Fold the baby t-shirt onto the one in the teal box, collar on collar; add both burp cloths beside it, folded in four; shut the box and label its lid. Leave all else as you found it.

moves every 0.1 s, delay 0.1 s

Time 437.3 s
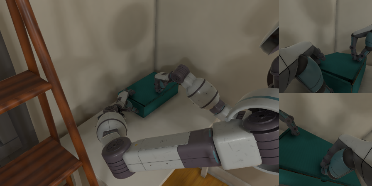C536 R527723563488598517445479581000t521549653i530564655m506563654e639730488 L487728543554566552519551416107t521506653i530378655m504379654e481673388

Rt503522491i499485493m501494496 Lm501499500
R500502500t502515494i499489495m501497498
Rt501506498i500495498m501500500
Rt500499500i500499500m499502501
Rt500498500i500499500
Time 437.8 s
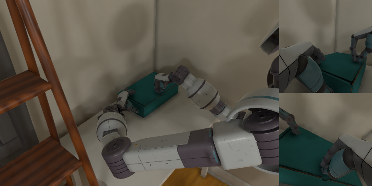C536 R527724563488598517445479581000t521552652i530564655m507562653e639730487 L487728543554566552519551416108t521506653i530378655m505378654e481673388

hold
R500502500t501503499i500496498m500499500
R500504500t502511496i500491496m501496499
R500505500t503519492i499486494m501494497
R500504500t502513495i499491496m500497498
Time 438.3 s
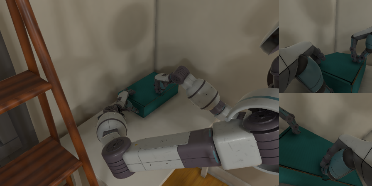C536 R527724563488598517445479581000t521552651i531563654m506561653e640730487 L487728543554566552519551416108t521506653i530378655m505378654e481673388

R500503500t501504499i499497499m500500499
Rt500497501i500501501m500502501
hold
hold
R500501500t501505498i499494497m500498499
Rt502514494i499489494m500495497 Lt500499500i500501500m500501500
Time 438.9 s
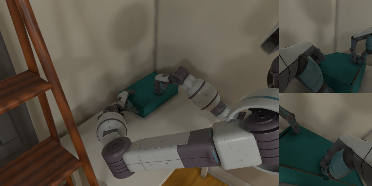C536 R527725563488598518446479581000t521551651i531565655m506563654e640730487 L487728543554566552519551416108t521506653i530378655m505378654e481673388

R500498500t502517492i499487494m501494497 L500495499t500498500i500502500
R500494500t501510496i499492497m501497499 L500488497t500493501i500505501m500503500
R500488500t500501499i499498499m500499500e497496507 L499480494t500499500i500503500
R500486500t499495501i499502501m499502501 L499477491t500497500i500503500m500504500
R500485500i500502501 L499476490i500503499m500504500
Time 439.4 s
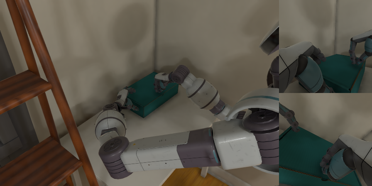C536 R527722563488598517445479581000t520552650i532564654m506562653e639730488 L487723542554566552519551416100t521502654i530383655m506381654e479670385

R500487500 L500481490500500500500i500504500m500505500
R500489501500499500500t501502500i500497499m500499500 L500486490500498501500t500498499i500504500m500505500
R500491501500497500500t502512496i499491496m501496498 L502492488501496503500t500498499i500504500m500505500
R500493502500494500500t503520493i498486494m501494497 L503496486501493505500t500497500i500504500m500504500
R500493503500492500500t502516494i498490495 L505498484502491507500t500495500i500504500m500504500
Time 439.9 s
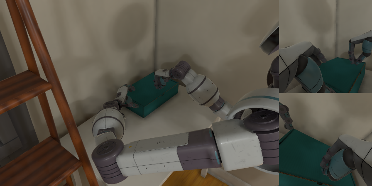C536 R527716563487598517443479579000t520552650i532563654m506562654e638728491 L487715536549567555521552417089t522498653i530389655m506389654e474664377

R499493505499491500500t501507498i499495498m500498499 L508498482502490507500t500494500i500504500m500504500
R498494507499491500500t501499500i499500500m499500500 L509499481502489508500i500504500m500505500
R497494510500491500500t500496501i500502501m500501501 L508499481502489508500t500495500i500504500m500504500
R497495511500491500500 L509500480502490508500t500495500i500504500m500504500
R496495512500491500500m500501500 L510499479503490508500t500495500i500504500m500504500
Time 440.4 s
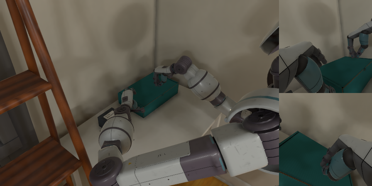C536 R526713566485598515431479569000t520550651i531565655m506563654e640725498 L489714527528570566529559425075t522491653i529395655m506395654e475668361

R496495513500491500500t501502499i500497499m500499499 L510500479503489508500t500495500i500505500m500505500
R496496513500491500500t502512496i499491496m500496497 L509501479502489508500t500495500m500504500e512518475
R495496514500491500500t503520493i499486494m501493497 L508500479502489508500t500496500i500504500m500504500e511515478
R495496516500491501500t502512496i499492497m500496498 L506500480502489508500t500496500i500504500m500504500
R495496516500491501500t501503499i499497499m500499500 L505502480502489508500t500496500i500505500m500505500
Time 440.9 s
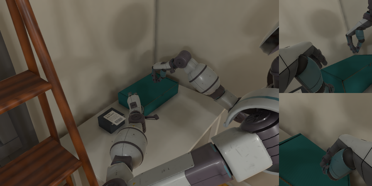C536 R524710574483598512420479557000t520553650i532563654m506562653e641720506 L493713515504569572534567434062t522484653i529402655m506402654e480677346

R495496515500491500500t500496501i499502501m500501501 L503501481502490508500t500496500i500504500m500504500
R494495515500491500500t500496501 L501501482502490508500t500496500i500505500m500504500
R494497515500491500500m500501500 L497501484503489508500t500496500m500504500
R494497516500490500500 L495503485503489508500t500496500i500504500m500505500e512514491
R493497516500489501500t501508498i499494498m500498499 L493506485502489508500t500496500i500503500
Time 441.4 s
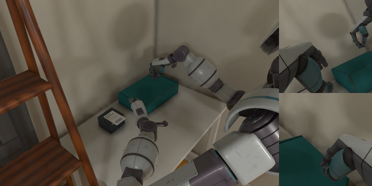C536 R521708582481598509412479542000t520549651i531565655m506563654e641714515 L491713505480564574536575445049t522478653i529409655m506409654e487686338

R493495516500488501500t502517494i499488495m500495497 L490510485502489508500t500496500i500504500m500504500
R493497516500487500500t503520493i499487494m501494497 L488517484502489508500t500496500
R491496518500487500500t502511496i499492496m501496498 L486521483502489508500t500496500i501504500m500504500e515517494
R490497519500487500500t501503499i498498499m500499500 L485526481502488508500t500496500e515516495
R490497519500487500500t500496501i498502501m499501501 L485528481502489508500t500496500i500503500m500503500e515516496
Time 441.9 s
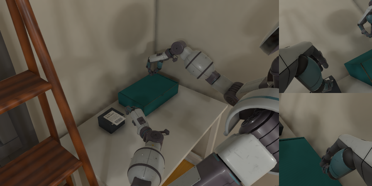C536 R517706590479598505405479521000t520553651i532563654m506562654e637705524 L484720496457556570535582455037t522472653i530414655m506415654e494693333

R492498516500489500500i499501501 L487524485502491507500t500499500i500501500m500501500e513514498
R494499511500493500500 L490517489501493505500t500493498i500505499m500503499
R497499506500496500500 L495508494501496503500t499499500i500501500m500501500
Rt501507497i500494497m501497498 L499503498t500498500i500501500
Rt502516494i499489495m501495497 Lt500493499i500504499m500502500
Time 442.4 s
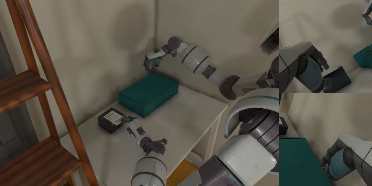C536 R514705597479598501402479507000t520550651i531565655m505563654e631697530 L478729490443549566532587463029t522467653i530418654m506418654e499699332

Rt502516494i499489495m501495497 Lt500501500i500499500m500499500
Rt501508497i499495498m500498499 L499500501t500502500m500499500
Rt500499500i499500500m499500500 L496500504t500503501
Rt500496501i500502501m500501501 L493501508i500500501m500501500
L489501513t500498500i500501500
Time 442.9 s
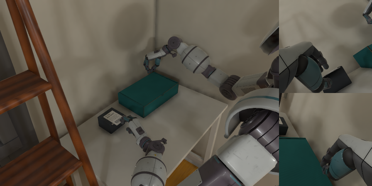C536 R514705596479598502402479507000t520551651i531564654m506562654e631697530 L477729491443549566532587463029t522467653i530417654m506417654e499699332

L486501515t500499500i500501500
Rt500503499i500497499m500499499 L485501515t500498500i500502500e495500514
Rt502512496i499491496m500496497 L486502514t500494499i500504499m500501500e495499514
Rt503520492i498486493m500493496 L489501512t499500500i500501500m500500501
Rt502512496i499492497m500496498 L491501509t500496499i500503499m500502499
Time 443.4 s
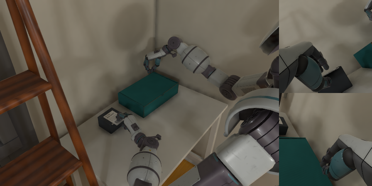C536 R514705597479598502402479507000t520552651i531562654m506562653e631697530 L470730499443549566532587462022t522463653i530421654m506419654e498700339

Rt501503499i499497499m500499500 L495500506t500501501i500500501m500501500
Rt500496501i500502501m500501501 L497499503t500499500i500501500m500501500
L499500501t501493499i500505499m500503500
Lt500499500i500501500m499500500
L500500500t500497499i500502499m500501499
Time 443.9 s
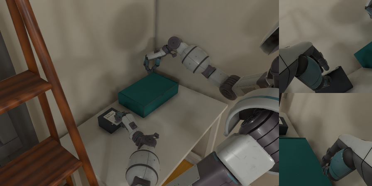C536 R514705597479598502402479507000t520550651i531564655m506563654e631697530 L468730502443550566532587462016t522459652i530424654m506421654e498701342

Rt501507498i499495498m501498499 L499500501t499503501i500499501m500501500
Rt502516494i499489495m501495497 Lt499500500i500500501m500501500
Rt502516494i499489495 Lt500494499i500504499m500502500
Rt501508498i499495498m500497499 Lt500500501i499500500m500500501
Rt500499500i499500500m499500500 Lt500501500i500501500m501500500
Rt500496501i499502501m500501500 Lt500497499i500504499m500502499
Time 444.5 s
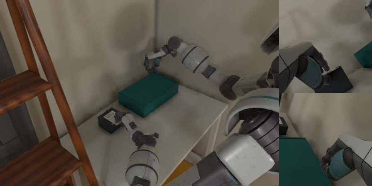C536 R514705597479598502402479507000t520552651i532563654m506562654e631697530 L468730502443550566532587462014t521458653i529425654m506422655e498701342

Rm500501500 Lt500500501i500501500m500503500
Lt500498500i500501500m500501500
Rt500503499i500497499m500499500 Lt501492498i500504499m500502499
Rt502512496i499491496m500496498 L499500500t500499500i500501500m500502500
Rt503520492i499487494m501493496 Lt500503501i500498501m500499501
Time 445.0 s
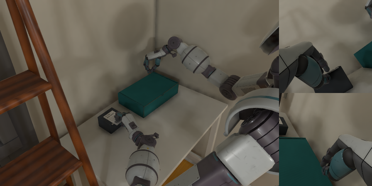C536 R514705597479598502402479507000t519550651i531563654m506563654e631697530 L468730502443550566532587462005t522453652i530429653m506425653e498701342

Rt502512496i499492497m500496498 Lt500498500i500501500m500501500
Rt501504499i499498499m500499500 Lt501488497i500507498m500503499
Rt500497501i499502501m500501501 Lt502484495i500510497m500505498
Rt500497501i500502501 Lt499505501i500497501m500501501
Lt500503501i500501500m500498501
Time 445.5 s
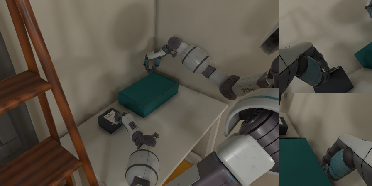C536 R514705596479598502402479507000t519550651i531564655m506563654e631697530 L468730502443549566532587463000t522449651i530429654m506428653e498701342

Lt500497499i500504499m501500500
Rt500503499i500497499m500499499 Lt501488496i500508497m500503498
Rt501512496i499491496m500496498 Lt501486495i500509496m500504498
Rt502520492i499486494m500494497 Li499510496
Rt501512495i499492496m500496498 L500501501
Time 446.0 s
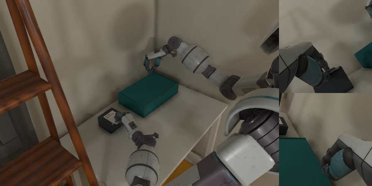C536 R514705596479598502402479507000t519552651i532562654m506562654e631697530 L468730502443549566532587463000t522448651i530429654m506429653e498701342

Rt500503499i499497499m500499500 Lt501491497m500503499
Rt499496501i499502501m500501501
Ri499502501
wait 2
Rt500503499i500497499m501499499 L499499500
Rt501512496i499492496m501496497 L499498501
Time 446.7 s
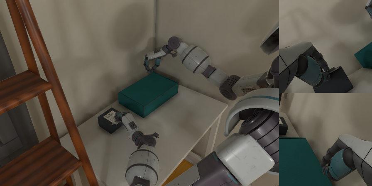C536 R514705596479598502402479507000t519549651i531564655m505563654e631697530 L468730502443549566532587463000t521448651i529430654m506429653e498701342

Rt501514495i499490496 L498496502
Rt500505498i500497498m500498499 L498494502
Rt500497501i500502501m500501501 L497493503
L497493503
L496491503
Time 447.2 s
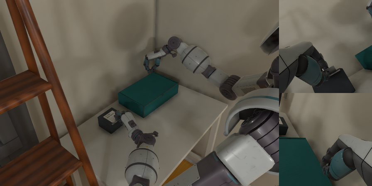C536 R514705596479598502402479507000t518551651i531563654m506563654e631697530 L467727503443550566532587462000t521448651i529431653m506431652e497700343

L495491503t501489496
Rt500503499i500497499m500498499 L497494503i500509497
Rt500512496i499491496m500496497 L498493503m500502499e495495502
Rt501520492i499486494m500493496 L498492502t501491497i500507498m500503499
Rt501512496i499492497m500496498 L497492501
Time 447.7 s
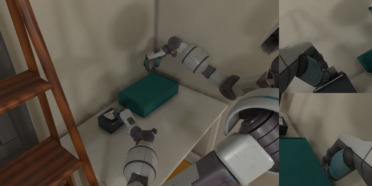C536 R514705597479598502402479507000t518551651i531562654m506563654e631697530 L466723504443550566532587462000t521448651i529432653m506430653e496699343

Rt500504499i499498499m500498499 L499495501
Rt499496501i499503501m500501501 L499496501
hold
hold
Rt500499500 L500500500
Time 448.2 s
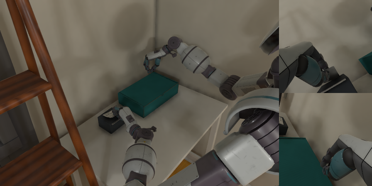C536 R514705597479598502402479507000t517550651i531564654m505564655e631697530 L465720505443550566532587462000t521448651i529432653m506430653e494697344

Rt500503499i500497499m501498499
Rt501512496i499491496m501495497 Li500508497m500504498
Rt502520492i499487494m501493496
Rt501512496i499493497m500496498 L500498500
Rt500503499i500499500m500498499 L501494500
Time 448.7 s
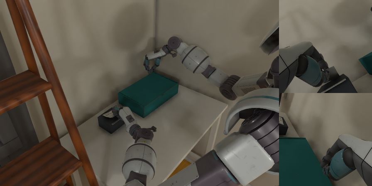C536 R514705597479598502402479507000t517552650i531560653m506563654e631697530 L465720505443550566532587462000t521448651i529433653m506430652e494697344

Rt499497501i500503501m500501500 L501488501
L501483501
L501481501
Rm500499500 L502482502e494493500
Ri499500500 L503483503e494493502
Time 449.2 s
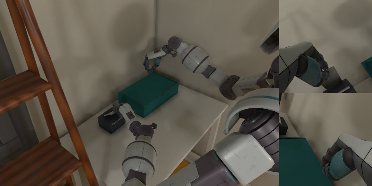C536 R514705597479598502402479507000t517550651i531563654m506565654e631697530 L466714505443550566533587462000t521448651i530433653m506430652e493696343

Ri499499500 L503485503
Rt500502500i499498500m500498499 L504487503
Rt499500500i500499500m500499499 L504488504
L506489507
L509490511
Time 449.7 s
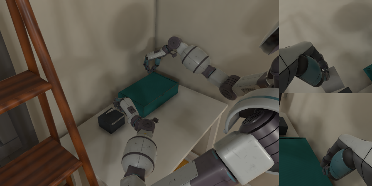C536 R514705596479598502402479507000t517549652i530563654m506564654e631697530 L468706507443550566533587462000t521448651i530433653m506430652e491694345

Rm500499500 L513491515e499502515
L516492519e500504520
L518493523e502506524
L520493525e503508527
L522493526e504508528
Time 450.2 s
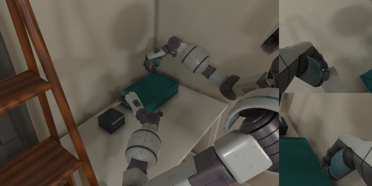C536 R514705596479598502402479507000t517549652i530563654m506564655e631696530 L476701516443550566533587462000t521448651i530433653m506430652e492696357

L523496527i500507497m501505498e506509529
L522495528e507508530
L521496527e508508529
L520498525e508508528
L519500523e508507526
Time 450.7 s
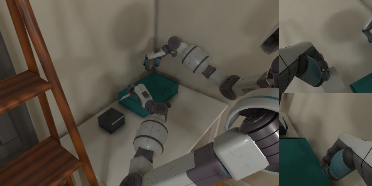C536 R514705597479598502402479507000t517549652i530563654m506564655e631696530 L487699529443550566533587462000t522448651i530433653m506431652e495700369

L518500522e509506525
L518500523e510506525
L518500523e511506526
L518501522e511505526
L518501522500499500500e511504526
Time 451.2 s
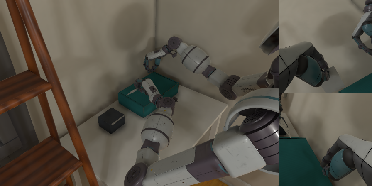C536 R514705596479598502402479507000t517549652i530563654m506564655e631697530 L498699542443550565533587462000t522448651i530433653m506431652e502704385

L518501523e512504526
L518502523e513504525
L517502523e513503525
L518503523e514503525
L518504523500499500500e514502525
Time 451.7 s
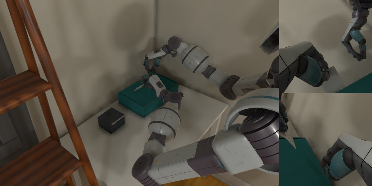C536 R514705597479598502402479507000t517549652i530563654m506564655e631697530 L508699554442550565533587463000t522448651i530433653m506431652e509706399

L518504523
L518505523
L516505520
L512504515t501491497i500507498m500505497
L507503510e505498511
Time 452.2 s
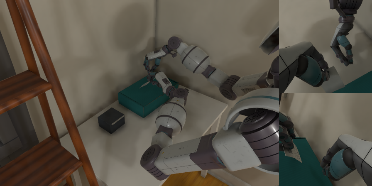C536 R514705597479598502402479507000t517549652i530563654m506564655e631697530 L516701564442550564533587463000t522448651i530433653m506431652e517707409

hold
hold
hold
hold
hold
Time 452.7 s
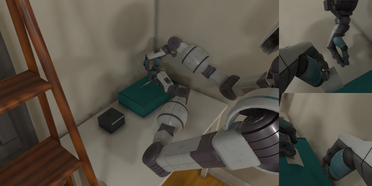C536 R514705596479598502402479507000t517549652i530563654m506564655e631697530 L518702567442550564533587463000t522448651i530433654m506432652e518706411

L499500504
L498501509501500499500
L497502514502500498500
L496503517503500497500
L496504517504499497500
L497505515504499497500
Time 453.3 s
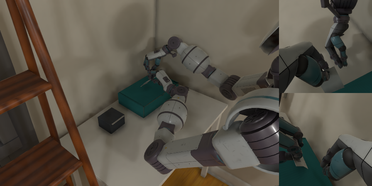C536 R514705597479598502402479507000t517549652i530563654m506564655e631697530 L517703572443550566535587465000t522448651i530433654m506432652e520706415

L497506511503500498500
L497507508503500498500e502497506
L498509506e501498505
L498510505e503500504
L499511503
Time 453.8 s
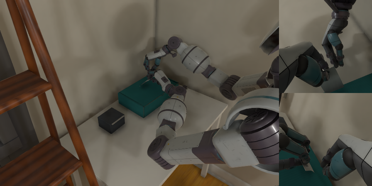C536 R514705596479598502402479507000t517549652i530563654m506564655e631697530 L516707578445548568539587470000t522448651i530433654m506432652e524705420

L500510501
L503510498
L505510495
L506510494
L505510495
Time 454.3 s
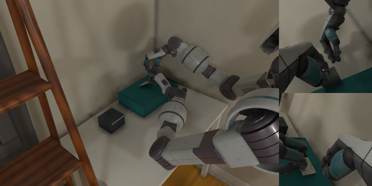C536 R514705597479598502402479507000t517549652i530563654m506564655e631697530 L517712578445548568539587470000t522448651i530433654m506432652e526707420

L505509496
L504509496
L503509497
L503508497
L503506498e499500499
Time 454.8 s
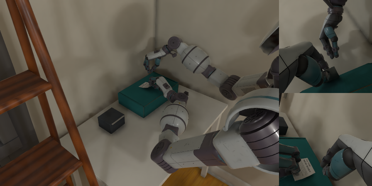C536 R514705597479598502402479507000t517549652i530563654m506564655e631697530 L519717576445548568539587470000t522448651i530433654m506432652e527709418

L502505498
hold
hold
hold
hold
